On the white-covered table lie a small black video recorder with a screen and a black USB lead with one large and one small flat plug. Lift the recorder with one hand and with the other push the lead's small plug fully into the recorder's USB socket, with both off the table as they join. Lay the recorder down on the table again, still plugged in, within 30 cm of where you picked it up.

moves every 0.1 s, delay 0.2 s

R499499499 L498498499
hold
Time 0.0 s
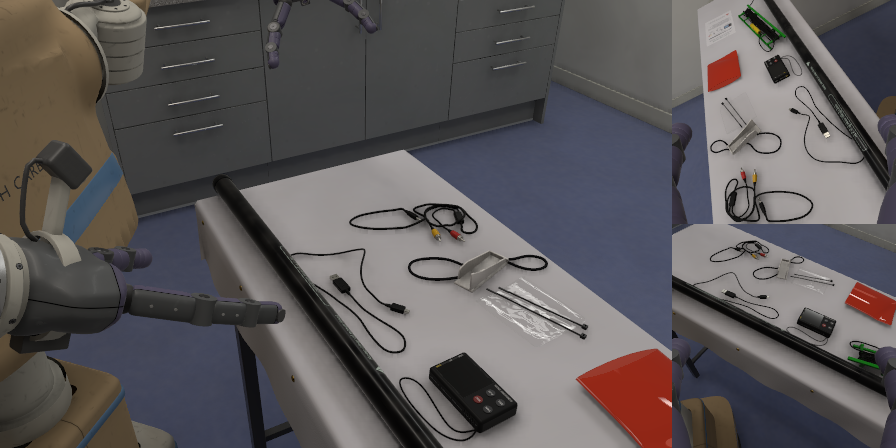C533 R468575345555552565580490440126t500426646i500574647e413559252 L490568474529554421405527484126t500575646i500426647e413544520

hold
L499499500
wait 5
Rt500501500i500499500 Lt500499500i500501500
Rt500512500i500488500 L500501497501502499500t500488500i500512500
L501504494502504497500i500512500
Rt500511499i500489499 L503508490504507496500t500489500i500511500
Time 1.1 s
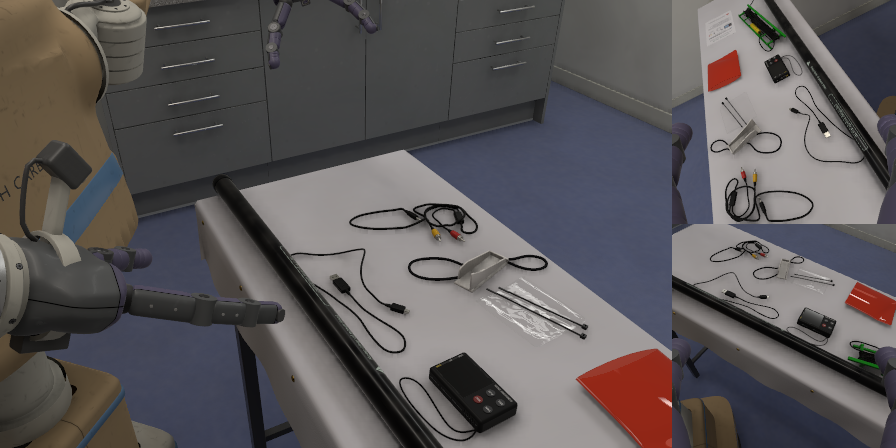C533 R468575345555552565580490440126t500426646i500573647e413559252 L490569474529554421405528484126t500574646i500426647e413544520

Rt500507499i500490499 L505512486506509494500t500493500i500511500
Rt500506500i500489500 L507516482508512493500t500494500i500511500
Rt500505500i500488500 L508518481509513492500t500495500i500511500
Rt500506500i500488500 L508519480509514491500t500494500i500511500
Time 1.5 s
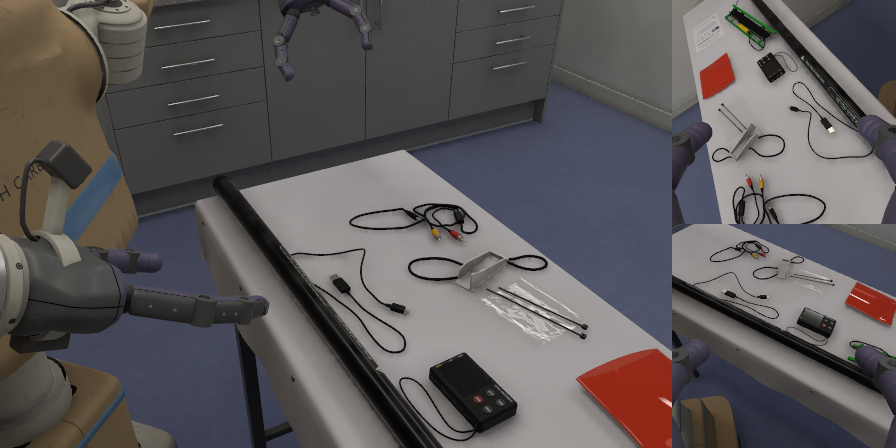C533 R468575345555552565580490440099t500441646i500557646e413559252 L492574469524558422406535497100t500559647i500443647e417544520

Rt500507500i500488500 L508519480509514490500t500493500i500511496
Rt500508500i500488500 L508519479509515491500t500492500i500511492
Rt500508500i500488500 L509519479510515491500t500492500i500513485
Rt500508500i500488500 L509519480510514491500t500492497i500511487
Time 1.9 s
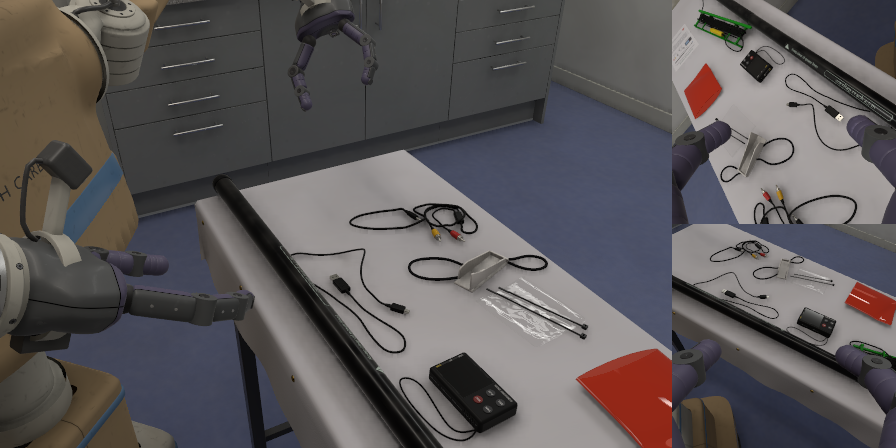C533 R468575345555552565580490440080t500448646i500545647e413559252 L495581462517564425412544518081t500553646i500455646e426544520

Rt500508500i500488500 L508519480509514491500t500492494i500510492
Rt500508500i500488500 L507519480509514491500t500492491i500510497
Rt500511500i500489500 L507518480509514490500t500490488i500506499
Rt500512500i500495500 L506515483509512491500t500490489i500506499
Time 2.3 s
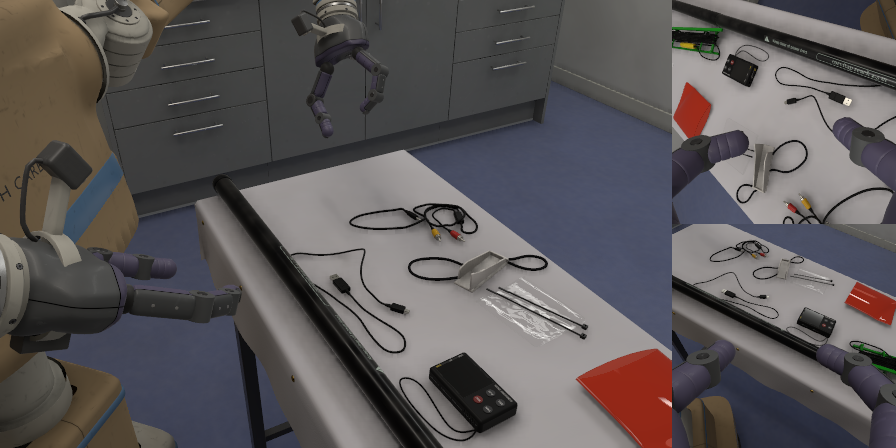C533 R468575345555552565580490440054t500459646i500529647e413559252 L500591453509573433427551546053t500541642i500471631e439547518

Rt500512500i500496500 L505513486508511492500t500491493i500505500
Rt500512500e500501499 L504512487508511493500t500494497i500505500e527516488
Rt500506498i500488496 L504511486509512492500t500495499i500503500e522506489
Rt500502500i500499500 L505511485510513490500t500495500e520499489
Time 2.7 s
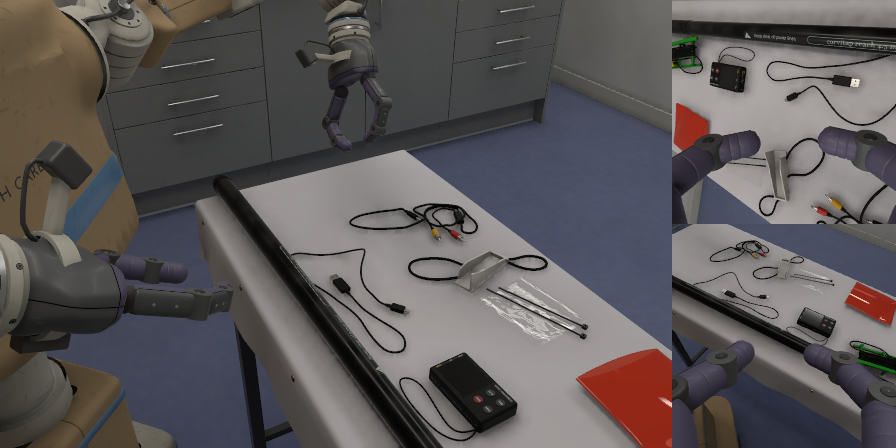C533 R468575345555552565580490440032t500473646i500521647e413559252 L503599447507580440443552563034t500529630i500478631e452557514

Rt500507498i500490497 L504512486510513490500i500501499e519498489
R498498500t500518494i500479490 L505512485510513489500t500493498i500508496e519498489
Rt500501501i500504501 L504512486510513490500t500498500i500501500e520499488
L504512486510513490500t500495498i500508497e520500486
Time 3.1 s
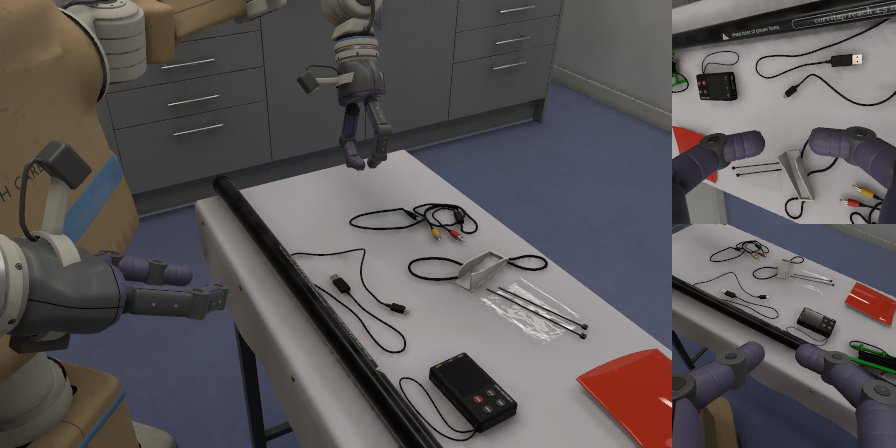C533 R468575344555552565580490440021t500478645i500516645e413559252 L505604442508586449461550578027t500524630i500480630e461557510

L504512486510513490500t500500501i500496502e518497486
L504512485510513490500e518494486
Ri500503501 L504512485510513489500e517494485
L505512485509513489500e515493483
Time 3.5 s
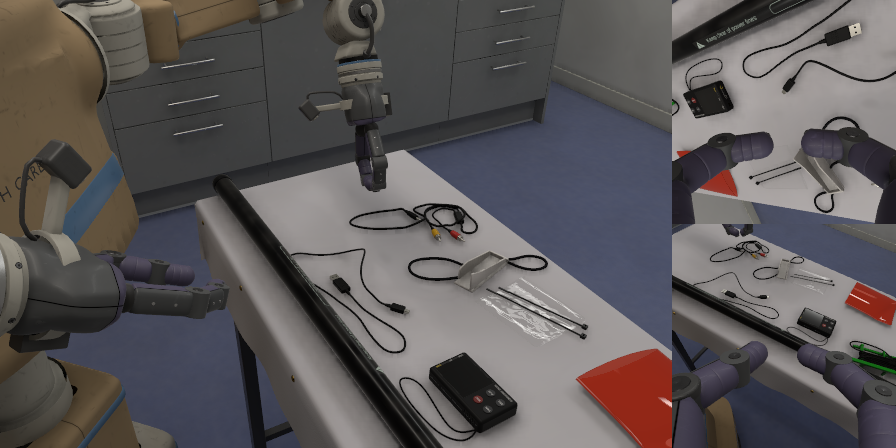C533 R468575345555552565580490440021t500480646i500518646e413559253 L508610436512591461487540591018t500519629i500484629e468557504

L504513486509514490500e515492483
L504513487510513490500e516491481
L504513486510513490500e516489480
L504512485510513489500e516489479
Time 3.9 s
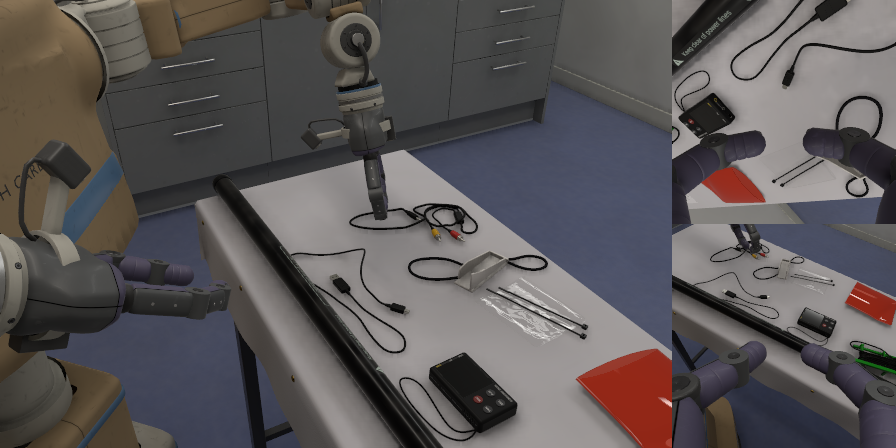C533 R468575345555552565580490440023t500479646i500520647e413559253 L510616430518594470508529595023t500520630i500481630e475553498

L504512486509513490500e515492478
L504516487509512490500e514492479
L504523489508510492500e514499478
L504527491506508494500
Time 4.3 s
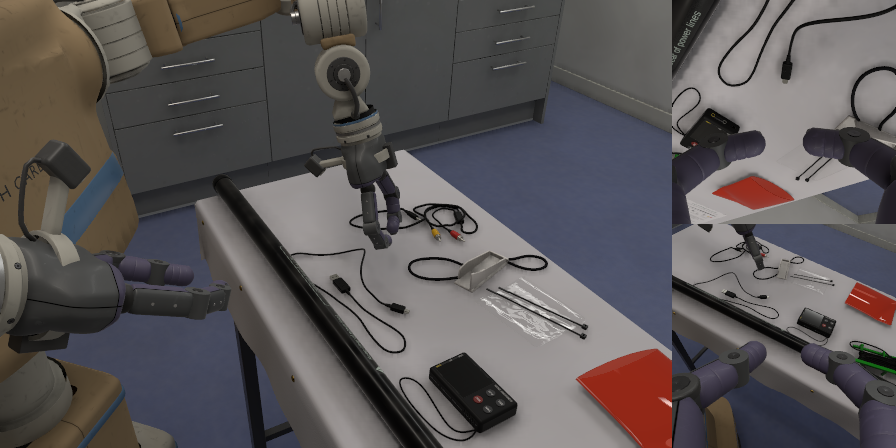C533 R468575345555552565580490440023t500479646i500520647e413559253 L513622425527594479529512595023t500520630i500481630e481549490

L504529494503505496500
L503529497501503497500
L502523498
L501514499500500500500
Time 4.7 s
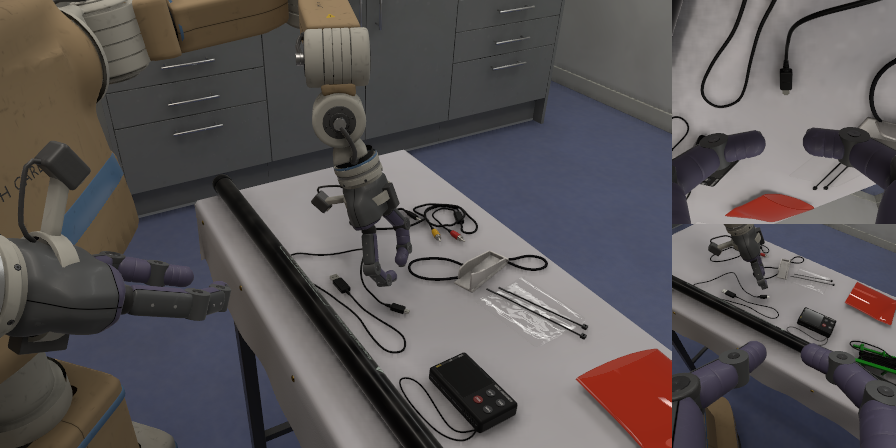C533 R468575344555552565580490440023t500479646i500520647e413559253 L516635421534593484542500591023t500520630i500481630e486552482

L500505500
hold
hold
hold
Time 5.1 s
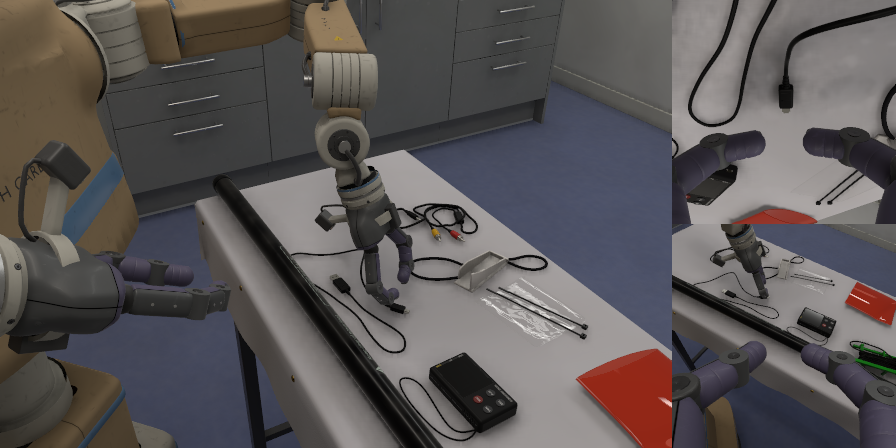C533 R468575345555552565580490440023t500479646i500520647e413559253 L516640421534593484542500591023t500520630i500481630e487556481

hold
R498498500 L498497500
hold
R498498500
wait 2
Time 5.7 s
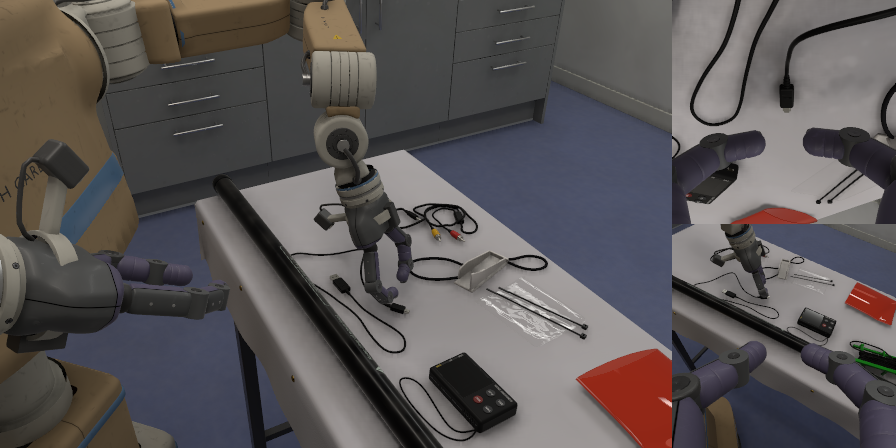C533 R467575344555552565580490440023t500479646i500520647e413559252 L516640421534593484542500591023t500520630i500481630e486556482

L499499500
L499501500
L500503500
L500504500
L500504500500501499500
L500504500
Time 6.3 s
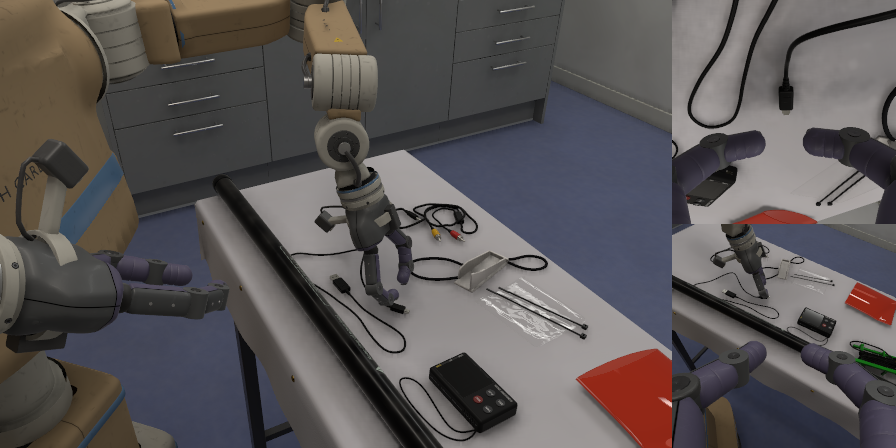C533 R467575344555552565580490440023t500479646i500520647e413559252 L516641421534593484542500591023t500520630i500481630e487556481

L500503500
L500503500
L500503500500501500500
L499504500
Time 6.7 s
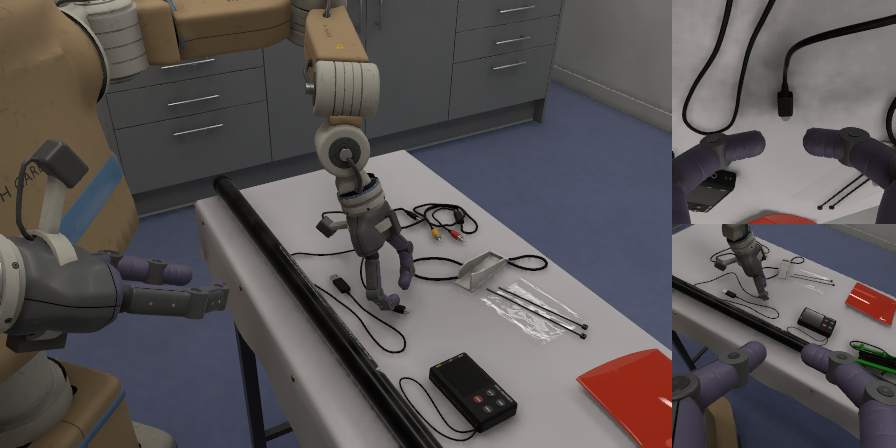C533 R467575344555552565580490440023t500479646i500520647e413559252 L517643420535592484543500590023t500520630i500481630e487558481

L499504500
L500503500
L501503500
L500504500
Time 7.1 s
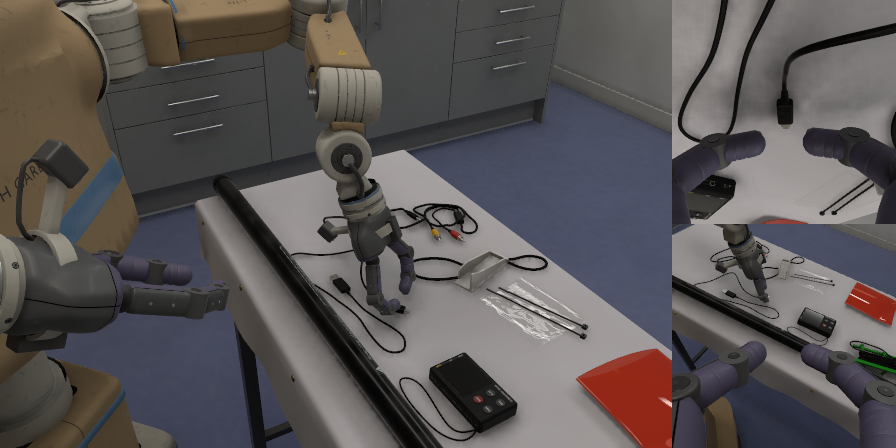C533 R467575344555552565580490440023t500479646i500520647e413559252 L517645420534592483544500590023t500520630i500481630e487559481

L500504500500501500500
L500504500
L500503500
L499503499
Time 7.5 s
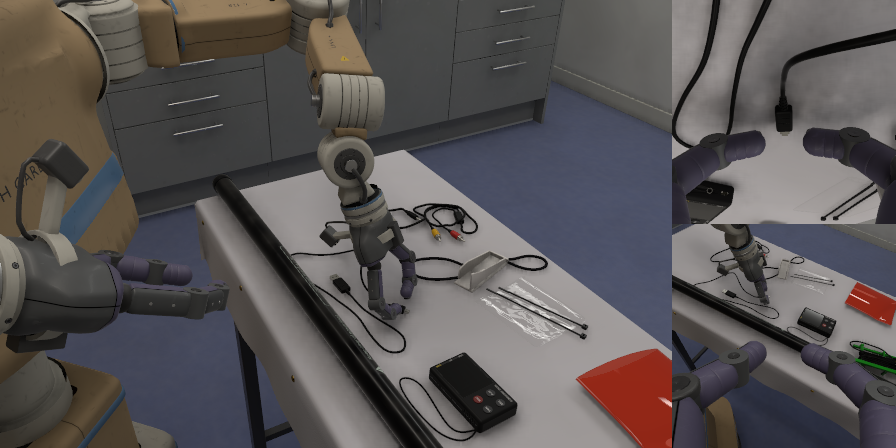C533 R467575344555552565580490440023t500479646i500520647e413559252 L518647420534593483544500590023t500520630i500481630e487560481

L499503500
L499504500
L499503500
L499502500
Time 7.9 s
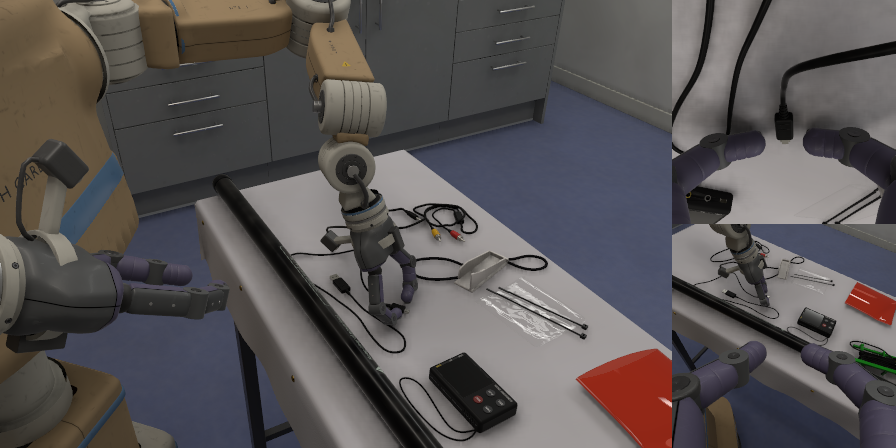C533 R467575344555552565580490440023t500479646i500520647e413559252 L518649420534593483544500590023t500520630i500481630e487562481

L499498500
hold
hold
hold
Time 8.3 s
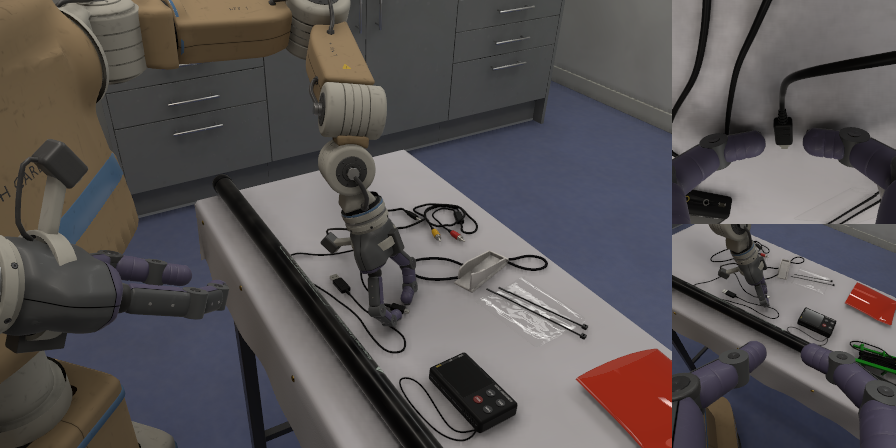C533 R467575344555552565580490440023t500479646i500520647e413559252 L518650420534593483544500590023t500520630i500480630e487562481

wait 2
Lt500494500i500505500
L498499500
Li500505500
Lt500497500i500505500
Lt500498500i500505500
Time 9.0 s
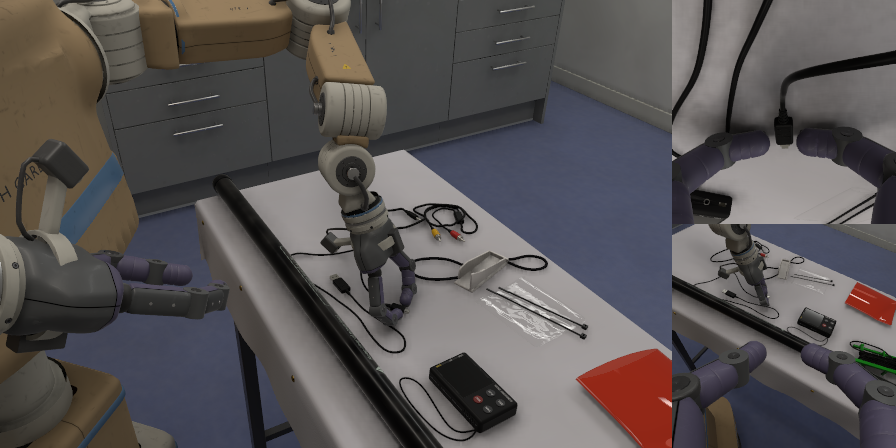C533 R467575344555552565580490440023t500479646i500520647e413559252 L518650420534592483544500590016t500516630i500483630e487562481

Lt500498500i500505500
Lt500502500i500501500
Lt500498498i500504497
Lt500495496i500509494
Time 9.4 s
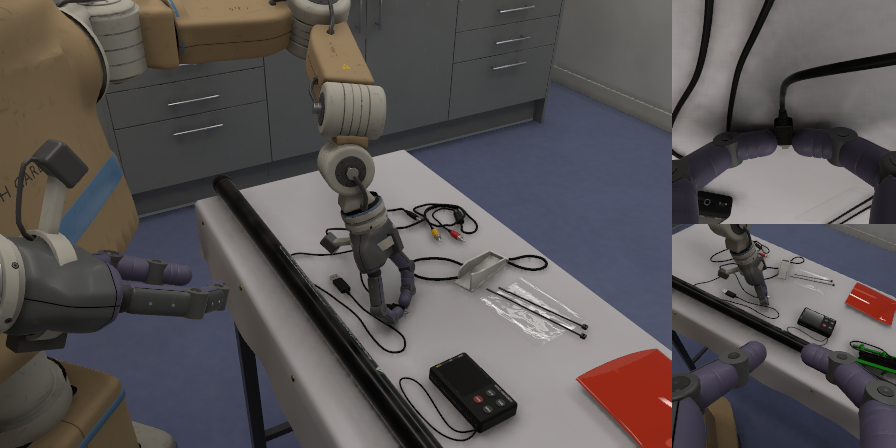C533 R467575344555552565580490440023t500479646i500520647e413559252 L518650420534592483544500590008t500513630i500488631e487562481

Lt500492495i500511493
Lt500496498i500506497
Lt500498500i500504499
hold
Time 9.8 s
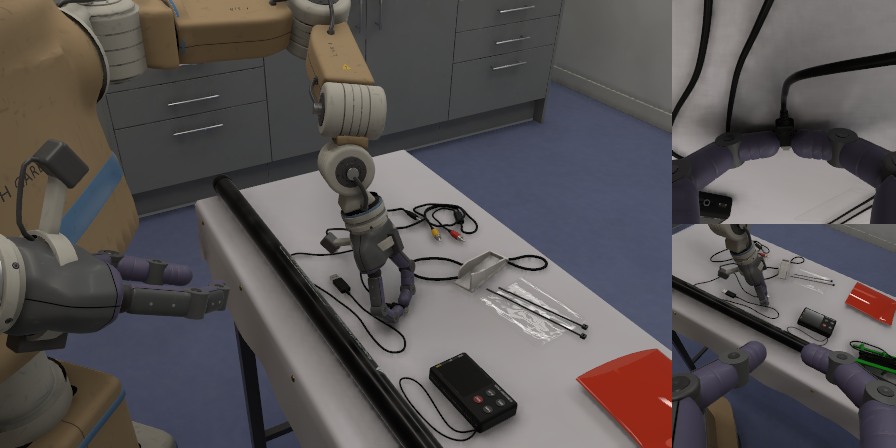C533 R467575344555552565580490440023t500479646i500520647e413559252 L518650420534593483544500590006t500513628i500490629e487562481

hold
L499499500t500496499i500505498
hold
hold
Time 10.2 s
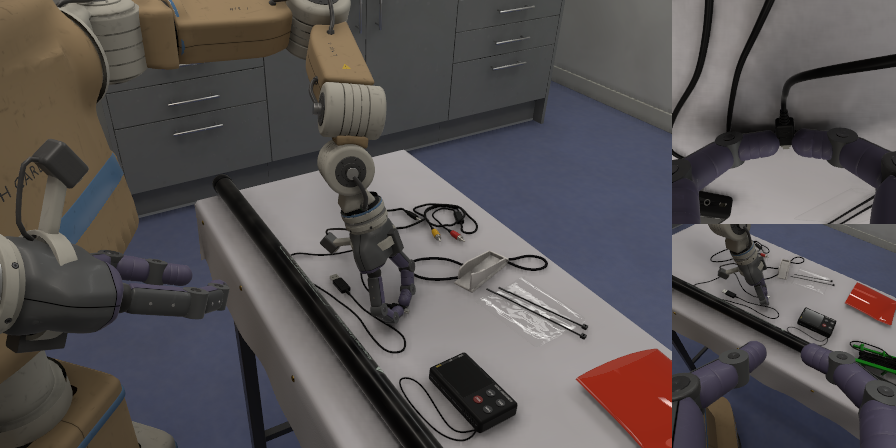C533 R467575344555552565580490440023t500479646i500520647e413559252 L518650420534592483544500590007t500513629i500489630e487562481

R500500500501501501500 L499496500
R502503500502503503500 L499493500
R506506501504505506500 L499484500
R509508501506507508500 L499476500
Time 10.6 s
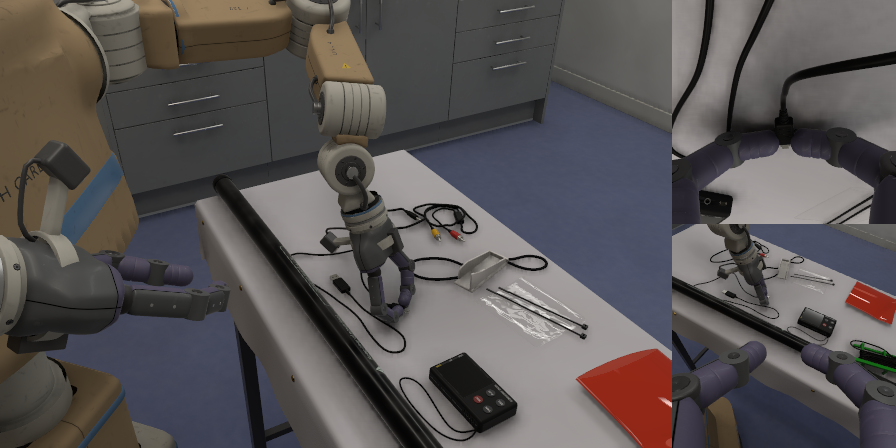C533 R467575344555552565579490440023t500479646i500520647e413559252 L518650420534593483544500590007t500513630i500489630e487562481

R510510501507509511500 L499470496500498501500
R512513501508511512500 L498468490499496503500
R513513501509511512500 L498471483497493505500t500496498i500507497
R513514501509512513500 L497477476496490507500t500495497i500508496
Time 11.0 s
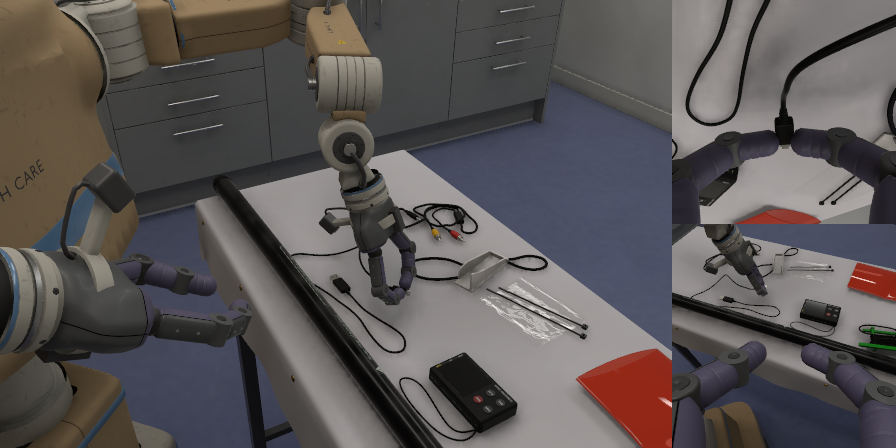C533 R472580345555554564572507431024t500479646i500520647e415561254 L517640419533593483543501590007t500513630i500489630e487558481

R513514502509512513500 L496483470495487508500t500497498i500506497
R514513501509512513500 L495488466495485509500
R514513501509511513500 L495490465495484510500e510494467
R513513501509511513500 L495491465494485510500t500495497i500508496e507493468
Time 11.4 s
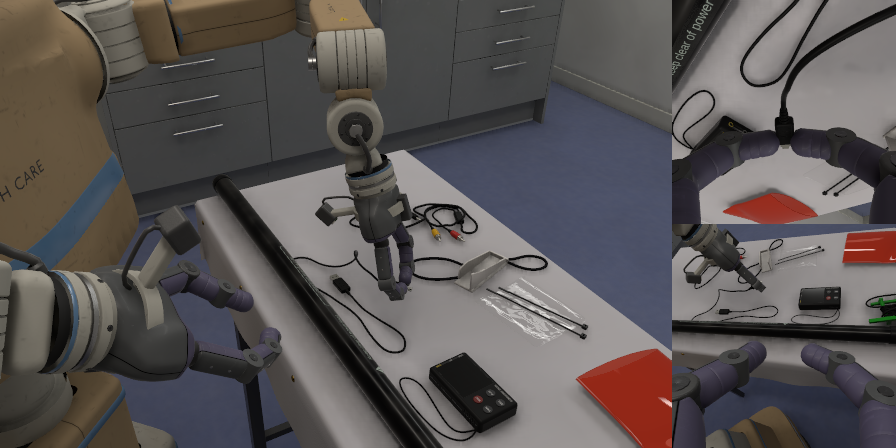C533 R478586345555556562556529423024t500479646i500520647e419565257 L516631409527595482528510596006t500513630i500489630e490552473

R513514502509511513500 L495491466494485510500i500509495e506498472
R513514502509511512500 L495492467494485510500t500494496i500510494e504496473
R514512502508512512500 L495491466494485509500t500495497i500509495e502490471
R513514501508512513500 L495492467494485509500t500494497i500510495
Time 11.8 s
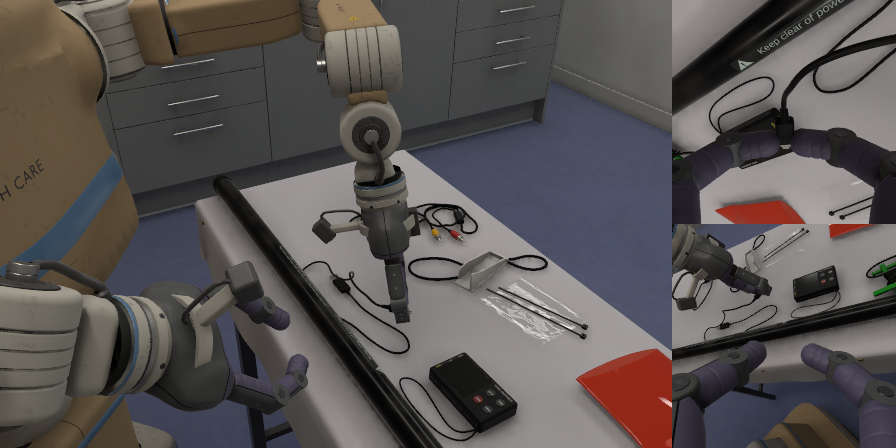C533 R484592346554559561538547421024t500479646i500520647e422569260 L515629396518596480506519598006t500512630i500490630e493550461

R513512501509511513500 L495490466494485509500t500493496i500511493
R513513501509511512500 L495491466494485510500i500512493
R513513501509511512500 L495492467494485509500
R514513502509511513500 L495491467494485509500t500492496i500513493
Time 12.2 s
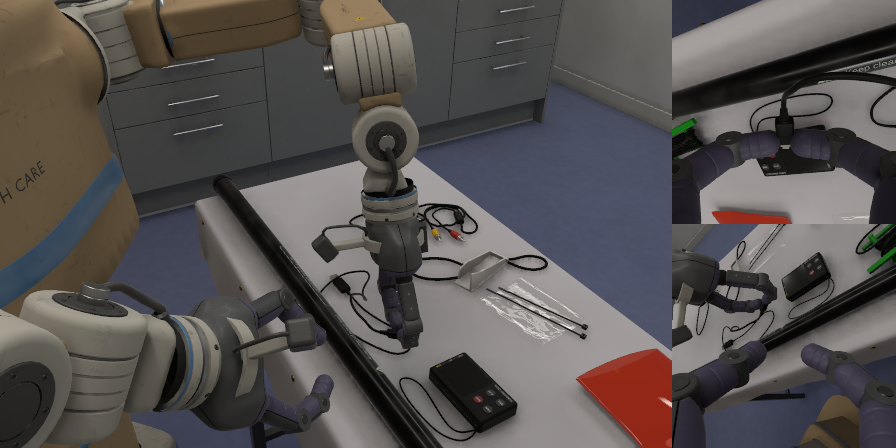C533 R491599346552561560512564424024t500479646i500520647e425573263 L513625379509596475478527594006t500512629i500490630e494548449

R513513502508511513500 L495491467494485509500
R513514502508512513500 L495491466493485509500i500512493
R512512501508511511500 L495492470494486508500i500513492
R510509501507509509500 L496494475495488507500
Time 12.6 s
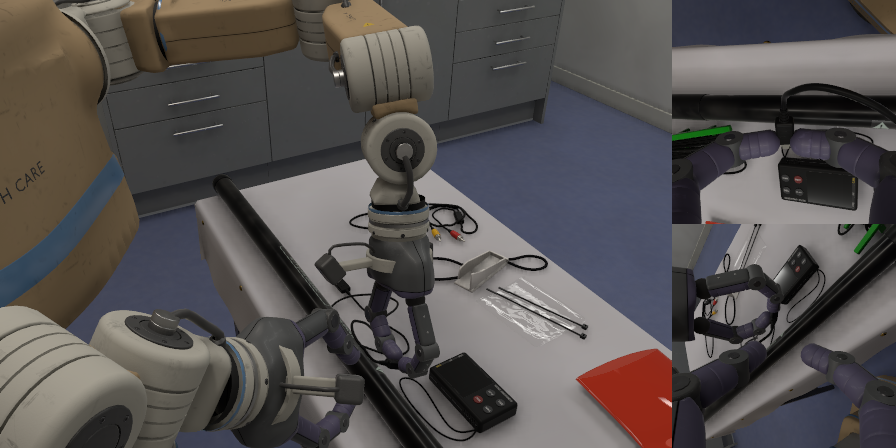C533 R497605347550563559487573433024t500479646i500520647e428576267 L511622365502595468454529584006t500512630i500490631e493549439

R507506502505506506500 L496495482496492505500t500494497i500510494
R504504502503504504500 L497496489497495503500t500496498i500507496
R501501501501502502500 L498497496499497502500
hold
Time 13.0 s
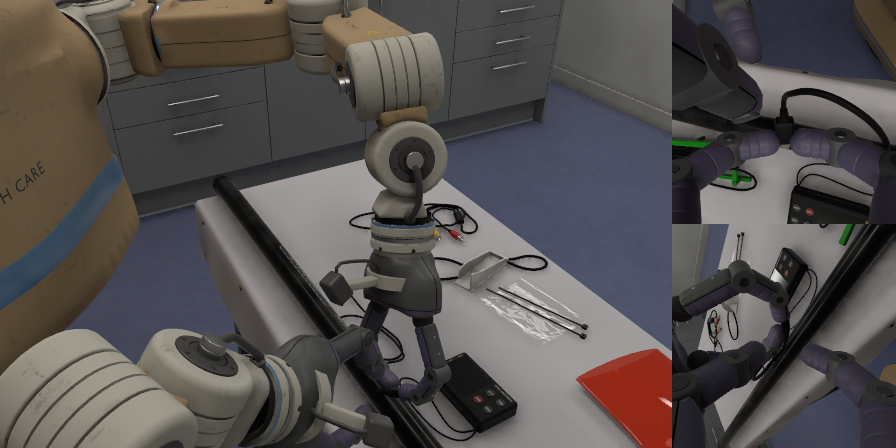C533 R501609347549564559472576441024t500479646i500520647e429578270 L509620355498593462440529575006t500512630i500490631e492551432

hold
L499499501
hold
R500499501
